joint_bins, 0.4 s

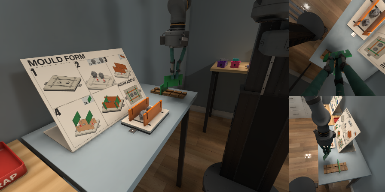R joints 45 50 35 127 -4 20 -3, 145 -414 134, 0 -2 -100, 99 -14 1, 11. Torso joints 865. Camera 768 -179 307, -77 -51 -39, -54 84 -3

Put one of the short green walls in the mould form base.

104 125 135 107 119 142 216 0 128
